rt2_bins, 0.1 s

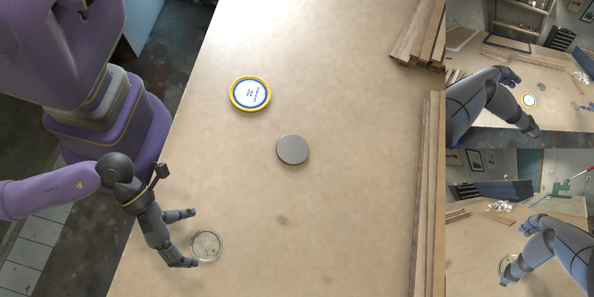R 620 -460 93, 68 13 -72, 28 -96 9, 83, tips 17 -11 104, 26 92 107, 7 92 107. L 468 125 390, 8 -77 -63, -93 -28 24, 83, tips 17 11 104, 26 -92 107, 7 -92 107. Camera 710 -524 776, -11 37 -92, 96 27 0

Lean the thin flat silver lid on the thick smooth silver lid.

0 132 128 117 128 127 128 0 128 128 128 128 128 128 128 128 128 128 128 128 128 128 128 0 128 128 128 128 128 128 128 128 128
